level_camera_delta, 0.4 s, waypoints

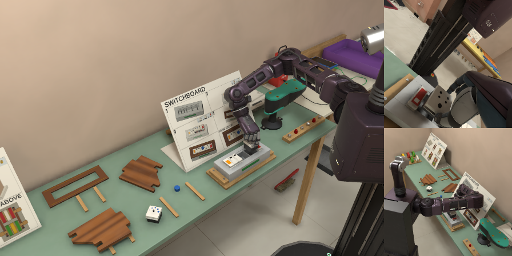R 214 823 997, 0 100 -1, 60 -1 -80, 26, tips 13 12 104, 12 65 105, 5 38 53, -8 36 47, -18 34 43. Base. Camera 1713, -1 60 80, 100 2 0

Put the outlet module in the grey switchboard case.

R501504500501497495485t501512499i501487498m500500500r500500500l500500500 B500500500
